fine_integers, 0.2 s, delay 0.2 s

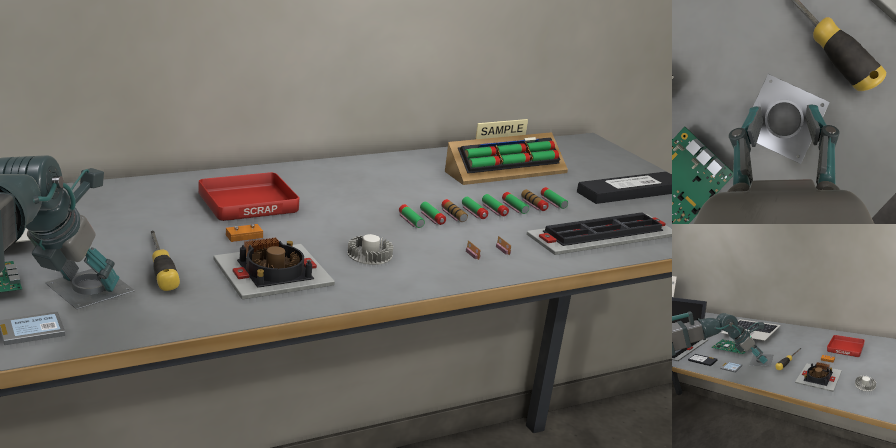R 410 550 819, 39 39 -83, 71 -70 0, 57. Camera 193 -714 1501, 39 82 -42, 91 -40 7
41023,54968,81947,-25954,-10842,-7823,5694

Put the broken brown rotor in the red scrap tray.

41211,54967,85438,-25955,-10847,-7804,5692
